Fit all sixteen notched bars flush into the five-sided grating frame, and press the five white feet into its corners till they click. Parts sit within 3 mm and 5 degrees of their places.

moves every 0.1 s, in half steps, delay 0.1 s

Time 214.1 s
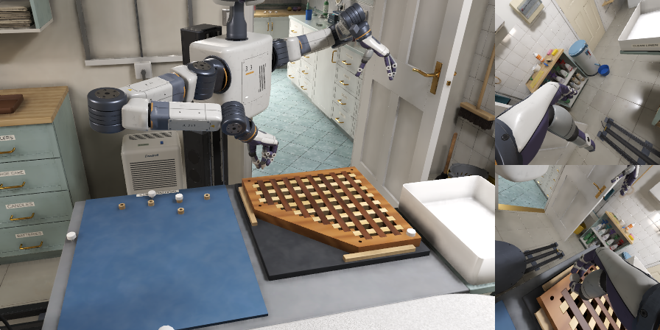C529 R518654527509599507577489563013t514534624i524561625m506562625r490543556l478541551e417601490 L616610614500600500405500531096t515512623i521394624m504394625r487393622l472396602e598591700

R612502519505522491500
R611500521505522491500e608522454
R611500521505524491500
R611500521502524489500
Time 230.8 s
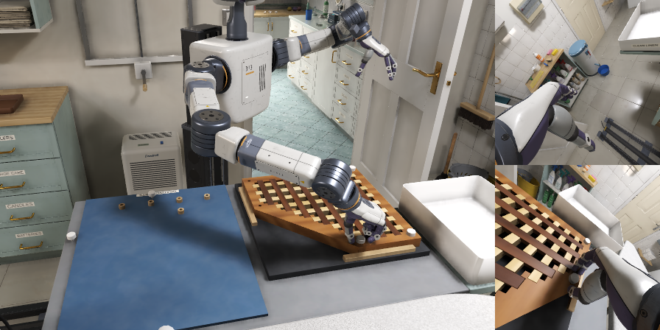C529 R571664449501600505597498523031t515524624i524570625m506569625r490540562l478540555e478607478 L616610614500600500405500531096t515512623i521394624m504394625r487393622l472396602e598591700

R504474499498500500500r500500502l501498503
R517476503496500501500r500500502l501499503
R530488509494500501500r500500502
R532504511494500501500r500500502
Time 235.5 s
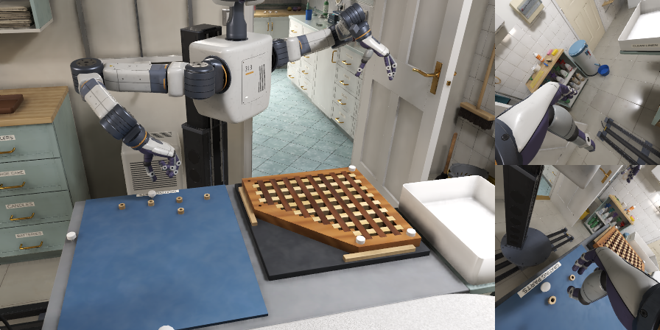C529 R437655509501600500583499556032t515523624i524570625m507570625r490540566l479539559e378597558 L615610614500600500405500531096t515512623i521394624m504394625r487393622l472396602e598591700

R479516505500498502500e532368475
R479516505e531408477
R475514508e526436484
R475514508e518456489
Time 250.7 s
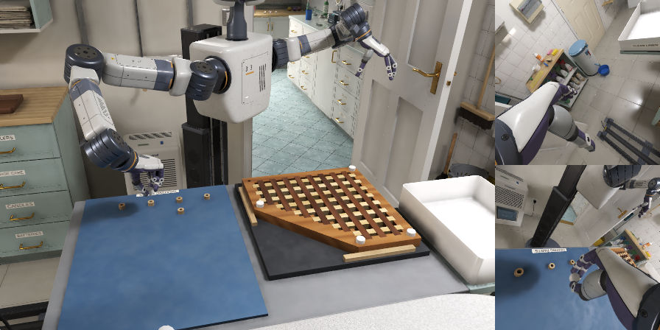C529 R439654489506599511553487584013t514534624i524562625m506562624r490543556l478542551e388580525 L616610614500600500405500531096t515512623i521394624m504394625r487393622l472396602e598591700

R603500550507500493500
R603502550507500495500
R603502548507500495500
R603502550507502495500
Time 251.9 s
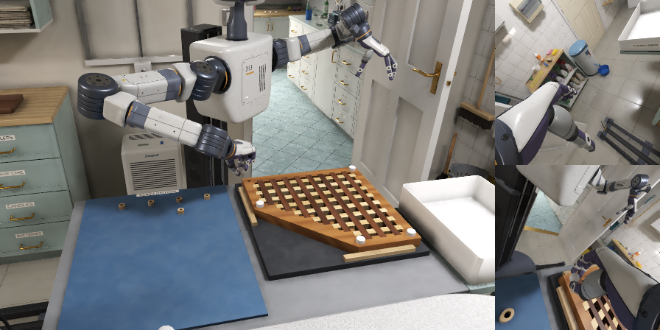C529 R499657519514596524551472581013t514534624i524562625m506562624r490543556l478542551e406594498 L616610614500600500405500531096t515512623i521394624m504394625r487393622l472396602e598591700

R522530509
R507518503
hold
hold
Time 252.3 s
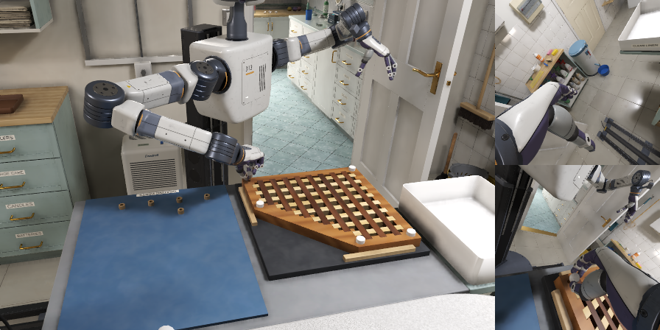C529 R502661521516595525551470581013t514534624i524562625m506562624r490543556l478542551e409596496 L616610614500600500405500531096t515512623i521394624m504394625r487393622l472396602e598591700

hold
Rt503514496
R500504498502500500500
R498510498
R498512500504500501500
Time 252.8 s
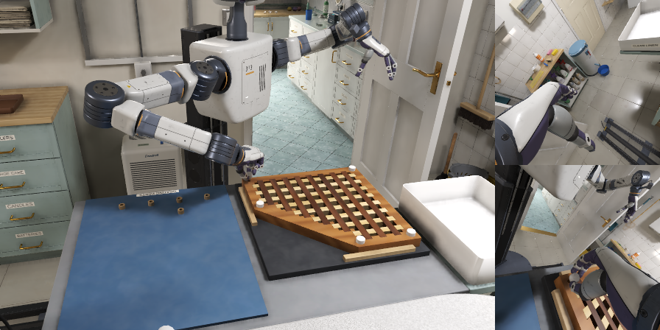C529 R501662521516595526551469581013t515534624i524562625m506562624r490543556l478542551e409596496 L616610614500600500405500531096t515512623i521394624m504394625r487393622l472396602e598591700

R500510500
R500508498
hold
R498502498498500500500
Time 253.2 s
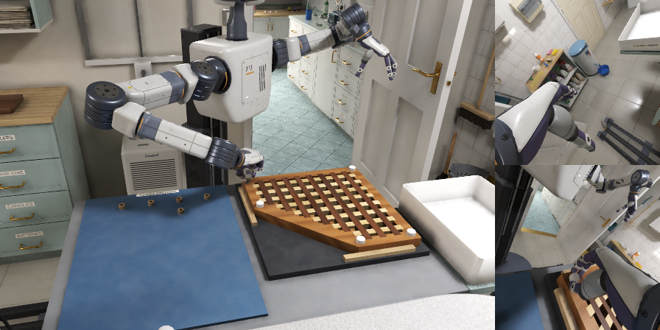C529 R501663520516595527551469580013t515534624i524562625m506562624r490543556l478542551e410597495 L616610614500600500405500531096t515512623i521394624m504394625r487393622l472396602e598591700

R500500498494500503500
R500500500485500508500
R505500505474500516500
R506502509469500519500
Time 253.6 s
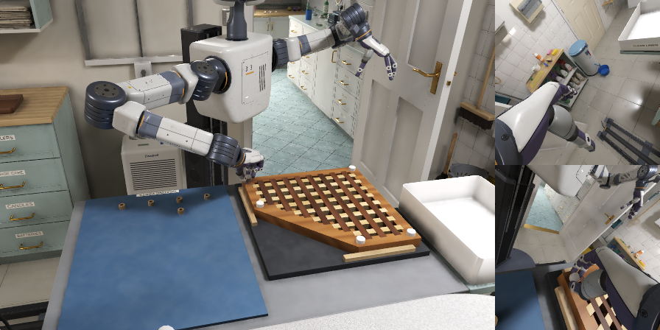C529 R501663520512597521552476582013t515534624i524562625m506562624r490543556l478542551e410596495 L616610614500600500405500531096t515512623i521394624m504394625r487393622l472396602e598591700

R508506511471500519500
R505506507478500514500
hold
hold
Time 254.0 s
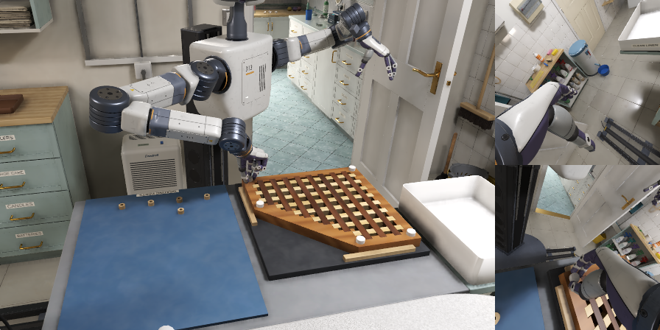C529 R502664522500600502553498585013t515534624i524562625m506562624r490543556l478542551e413598492 L616610614500600500405500531096t515512623i521394624m504394625r487393622l472396602e598591700

R500500500
hold
Rt501512496i498492497m500495498
Rt501504499i499497499m500498500
Rt500499500i500501500m500501500
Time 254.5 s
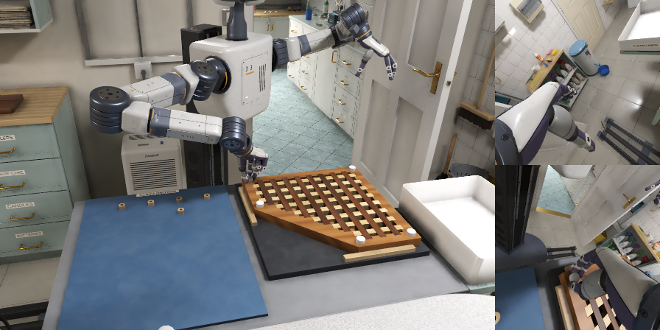C529 R502664522500600502553498585014t515534624i524563625m506562625r490543556l478542551e413598492 L616610614500600500405500531096t515512623i521394624m504394625r487393622l472396602e598591700

Rt500497500i500503500m500503500
R500500500t500495500i500505500m500505500
Rt500491500i500507500m500508500r500498503l500500502
Ri500505500m500505500r500498506l501498505
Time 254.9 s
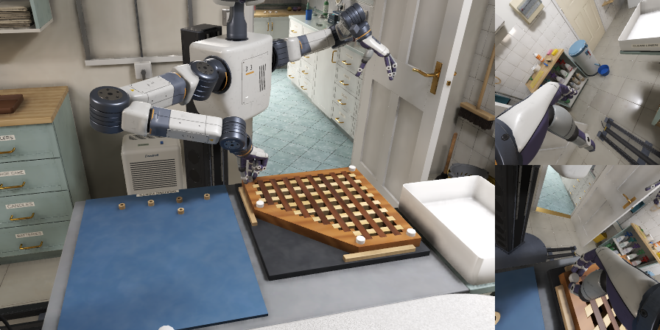C529 R502664522500600502553498585022t515530624i524566625m506566625r490543556l478542551e413598492 L616610614500600500405500531096t515512623i521394624m504394625r487393622l472396602e598591700

Ri500502500r500498506l501497506
R500498500t500499500m500500501r500500503l500499503
R500486500r500500502l500500502
R502474502r500500502l500500502
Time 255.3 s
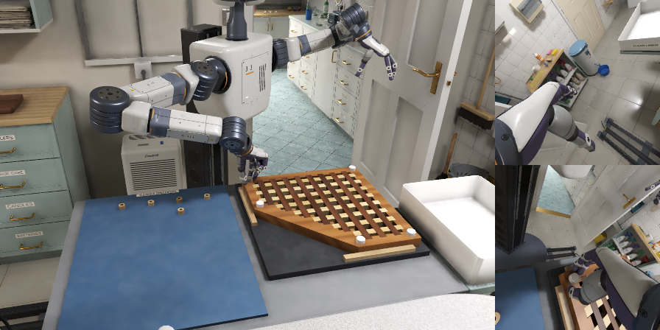C529 R502664522500600503553498585032t515524624i524570625m506570625r490540562l478540556e413598492 L616610614500600500405500531096t515512623i521394624m504394625r487393622l472396602e598591700

R508476513498500500500r500499503
R516488526496500501500r500500502
R519502529r500500502l500500501
R516512526498500500500
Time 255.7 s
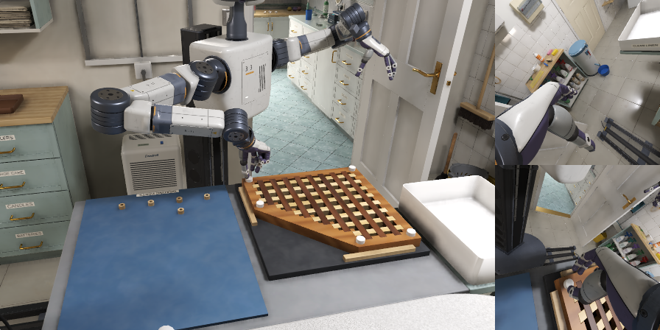C529 R505660525500600500553500585031t515524624i524570625m506570626r490540565l478540558e415600491 L616610614500600500405500531096t515512623i521394624m504394625r487393622l472396602e598591700

R508518515l500499501
R503518506
R500520500
R500522500l501500500
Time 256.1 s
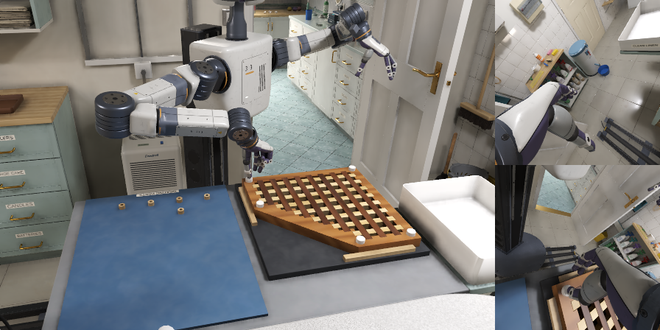C529 R506662527500600499553501585033t514522624i524570625m506570626r490540566l478539559e417601489 L616610614500600500405500531096t515512623i521394624m504394625r487393622l472396602e598591700

Rt501503501
R500522498
R500522498t501504501
hold
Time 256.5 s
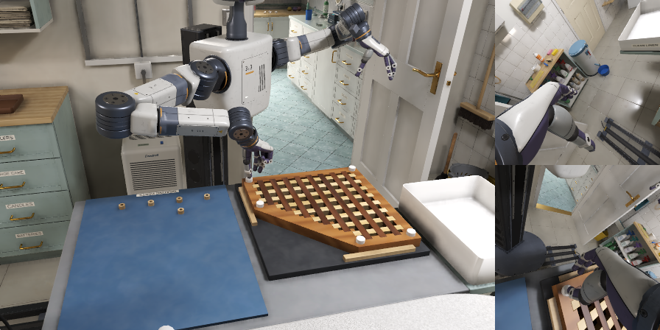C529 R506662527499600498554502584032t515523624i524570625m506570626r490540566l479539559e418601489 L616610615500600500405500531096t515512623i521394624m504394625r487393622l472396602e598591700

Rt501504500
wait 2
R500506500t501505500
R502484500
R508452497
R517426493t500495500i500505500m500505500
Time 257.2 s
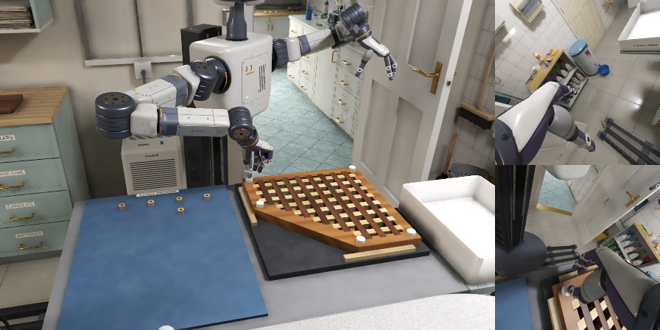C529 R506660527499600499553501585028t515527625i524570625m506570626r490540566l479539559e417601489 L616610614500600500405500531096t515512623i521394624m504394625r487393622l472396602e598591700

R540422485t500483500i500514500m500514500
R565432475
R586444466
R591456463e599522460
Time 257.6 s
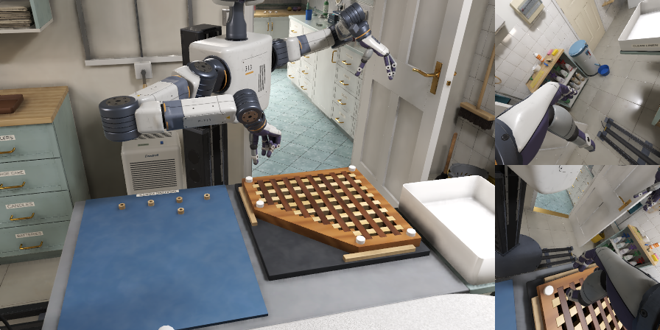C529 R515645524500600500553500585055t515513625i524582625m507582626r490540566l479539559e429605483 L616610614500600500405500531096t515512623i521394624m504394625r487393622l472396602e598591700

R593462463e600514466
R594464465
R594468465
R596468465
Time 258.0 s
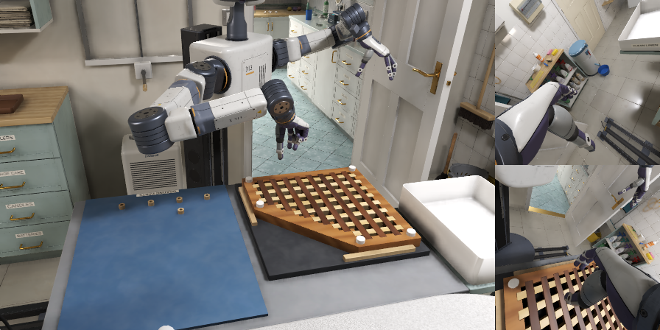C529 R532638517500600500553500585059t515510625i524584625m506584626r490540566l479539559e445607479 L616610614500600500405500531096t515512623i521394624m504394625r487393622l472396602e598591700

R590470465
R580472469
R561478476
R542486483
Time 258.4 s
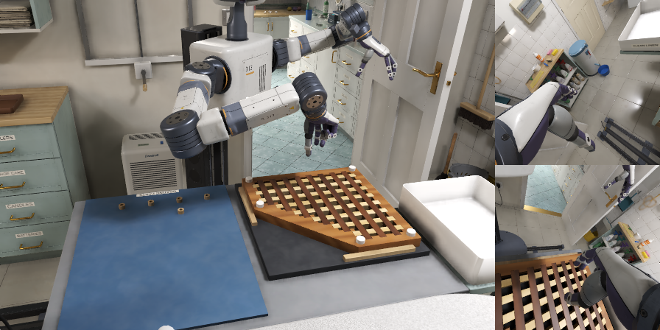C529 R552631510500600501553500585059t515510625i524584625m506584626r490540566l479539559e467607477 L616610614500600500405500531096t515512623i521394624m504394625r487393622l472396602e598591700

R523492490
R508498497
hold
hold
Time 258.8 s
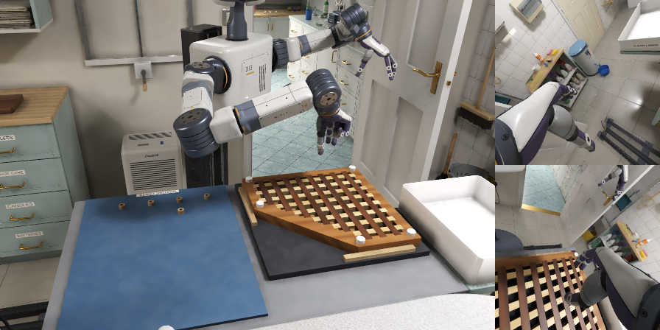C529 R556630508500600500553500585059t515510625i524584625m506584626r490540566l479539559e470607477 L616610614500600500405500531096t515512623i521394624m504394625r487393622l472396602e598591700

hold
hold
hold
hold
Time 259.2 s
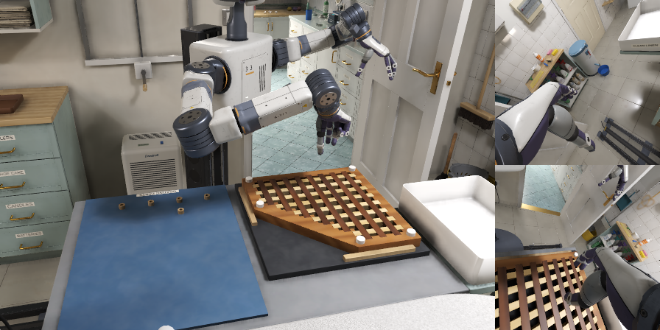C529 R556630508500600500553500585059t515510625i524584625m506584626r490540566l479539559e470607477 L616610614500600500405500531096t515512623i521394624m504394625r487393622l472396602e598591700

hold
hold
hold
hold
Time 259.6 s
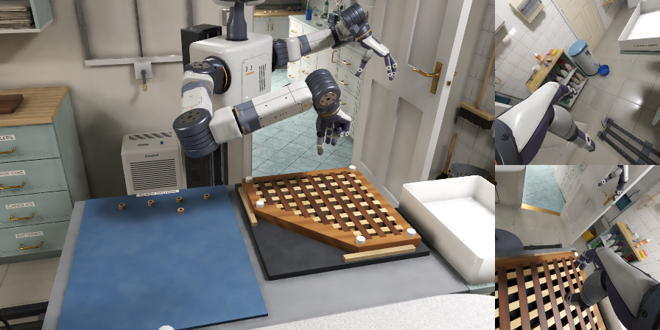C529 R556630508500600500553500585059t515510625i524584625m506584626r490540566l479539559e470607477 L616610614500600500405500531096t515512623i521394624m504394625r487393622l472396602e598591700

done
